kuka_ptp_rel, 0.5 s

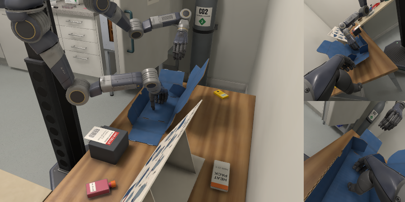R joints -23 27 -5 67 36 -78 -66, 434 89 820, 0 -1 -100, -4 100 -1, 45, tips 14 18 124, 20 78 125, 4 77 125, -12 76 122, -28 78 109. L joints 63 54 -42 55 78 -112 -100, 438 420 947, 2 -14 -99, -11 98 -14, 52, tips 15 -13 124, 21 -80 125, 4 -80 125, -12 -81 122, -28 -83 109. Torso joints 641. Base. Camera 791 -844 1507, -31 77 -56, 93 37 -1

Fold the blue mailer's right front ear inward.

R: PTP_REL {A1 -1.11, A2 -3.76, A3 0.47, A4 17.44, A5 -4.73, A6 -4.30, A7 16.43}
R: GRIP(29.1)
R: SET_thumb({thumb_x -1.3, thumb_y -5.0, thumb_z 2.4})
R: SET_index({index_x 1.0, index_y -4.4, index_z 0.2})
R: SET_middle({middle_x 0.0, middle_y -3.7, middle_z 1.2})
R: SET_ring({ring_x 0.0, ring_y -3.3, ring_z 0.1})
R: SET_little({little_x -0.1, little_y -4.6, little_z 0.0})
L: PTP_REL {A1 0.07, A2 -0.10, A3 -0.02, A4 0.14, A5 -0.03, A6 0.01, A7 0.00}
L: GRIP(52.3)
